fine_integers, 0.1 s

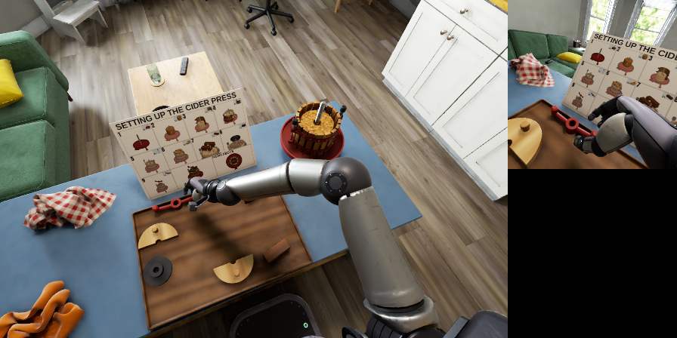R 564 136 127, -4 57 -82, 100 8 1, 20, tips 13 17 105, 13 62 105, 5 36 62, -8 34 55. Base. Camera 208 54 850, 46 -18 -87, -36 -93 0
56411,13556,12714,-17876,-19460,-5654,1980,1305,1670,10452,1294,6205,10535,478,3615,6189,-816,3359,5540,0,0,0

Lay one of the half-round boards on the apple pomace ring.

56418,13556,12718,-17869,-19454,-5666,1981,1315,1652,10453,1282,6238,10531,472,3626,6135,-817,3361,5482,-1,4737,-3
